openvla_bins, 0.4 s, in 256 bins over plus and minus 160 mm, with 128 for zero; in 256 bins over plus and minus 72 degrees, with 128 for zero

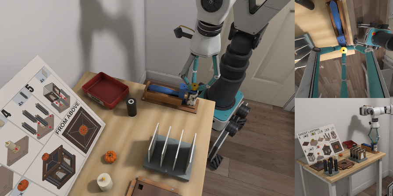R 156 -42 671, 1 64 77, 88 -36 29, 20, tips 0 -16 199, 13 8 200, -15 8 200. Base. Camera 598, 0 -64 -77

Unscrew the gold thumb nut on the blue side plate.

128 128 129 128 74 63 7 128 128 128 128 128 128 128 128 128 128 128 128
